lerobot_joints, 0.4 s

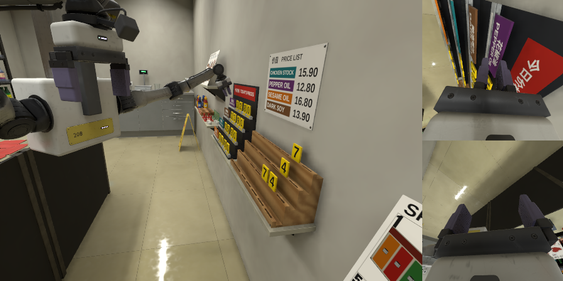R joints 141 41 -123 85 -54 97 -144, 519 -294 421, 0 0 -100, 0 -100 0, 94. L joints 113 83 -83 61 74 -92 96, 425 795 331, 36 23 -90, 77 48 43, 18. Torso joints 254. Base. Camera 849 -563 454, -35 88 -31, 93 38 2
{"right_j1.pos": 140.8, "right_j2.pos": 40.9, "right_j3.pos": -123.2, "right_j4.pos": 85.3, "right_j5.pos": -54.4, "right_j6.pos": 97.2, "right_j7.pos": -144.5, "right_grip.pos": 100, "left_j1.pos": 112.5, "left_j2.pos": 82.9, "left_j3.pos": -82.7, "left_j4.pos": 60.6, "left_j5.pos": 73.9, "left_j6.pos": -91.8, "left_j7.pos": 96.1, "left_grip.pos": 19, "t1.pos": 254.4, "forward.pos": 0.0, "left.pos": 0.0, "turn_left.pos": 0.0}

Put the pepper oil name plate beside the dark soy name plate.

{"right_j1.pos": 140.8, "right_j2.pos": 40.9, "right_j3.pos": -123.2, "right_j4.pos": 85.2, "right_j5.pos": -54.4, "right_j6.pos": 97.2, "right_j7.pos": -144.5, "right_grip.pos": 100, "left_j1.pos": 114.4, "left_j2.pos": 95.0, "left_j3.pos": -77.8, "left_j4.pos": 83.3, "left_j5.pos": 75.1, "left_j6.pos": -102.1, "left_j7.pos": 104.7, "left_grip.pos": 74, "t1.pos": 254.4, "forward.pos": 0.0, "left.pos": 0.1, "turn_left.pos": 0.0}
